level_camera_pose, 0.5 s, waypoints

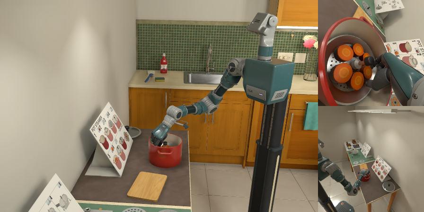R 3 844 1623, -27 95 14, -54 -3 -84, 21, tips 16 22 125, 15 72 125, 6 45 62, -10 43 56, -22 41 51. Base. Camera 912, 1 34 94, 100 -2 0
R501711656473595514446497416021t500500500i500500500m500500500r500500500l500500500 B500500500

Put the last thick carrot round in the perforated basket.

R501711656473595514446497416026t500497500i500503500m500500501l501499501
